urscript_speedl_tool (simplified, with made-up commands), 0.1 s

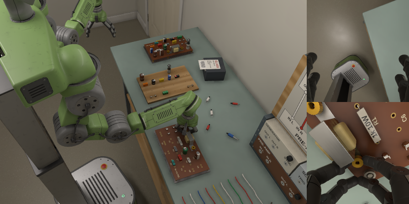R 149 1081 719, 4 99 16, -97 0 23, 13, tips 18 -15 146, 18 14 146, -18 6 143, -18 -6 144. L -303 934 1271, 0 100 0, 100 0 -1, 126, tips 18 74 147, 18 -74 147, -18 -74 147, -18 74 147. Base. Camera 1124, -1 77 63, 100 1 0

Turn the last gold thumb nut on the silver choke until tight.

right: speedl(in_tool([-0.006, 0.026, -0.004, -0.23, 0.00, -1.30]), a=5)
right: rq_move(225)
right: set_thumb([0.002, -0.010, 0.001])
right: set_index([0.000, 0.010, 0.004])
right: set_middle([0.000, 0.010, 0.003])
right: set_ring([0.000, -0.011, 0.003])
left: speedl(in_tool([0.000, 0.000, 0.000, 0.00, 0.00, 0.00]), a=5)
left: rq_move(0)
left: set_thumb([0.000, 0.000, 0.000])
left: set_index([0.000, 0.000, 0.000])
left: set_middle([0.000, 0.000, 0.000])
left: set_ring([0.000, 0.000, 0.000])
set_base([0.000, 0.000, 0.00])
